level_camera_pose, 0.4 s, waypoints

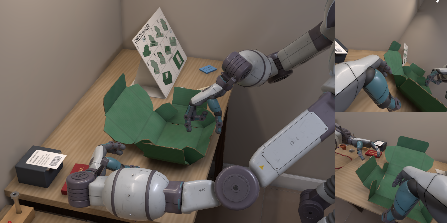R 133 915 1302, 2 93 -36, -96 12 27, 59, tips 21 2 153, 21 109 154, 9 54 93. L -129 940 1156, 74 43 52, 53 11 -84, 86, tips 22 -4 153, 30 -111 155, 6 -111 154. Base. Camera 1028, 0 54 84, 100 -1 0
R533729575502593464404512527059t500500500i500500500m500500500 L468735539574543552553511416086t500500500i500500500m500500500 B500500500

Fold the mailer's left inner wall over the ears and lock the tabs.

R536739574479593470405487527048t500509500i500493500m500500497 L467747546574543552553511416081t499497500i500503500m500502500
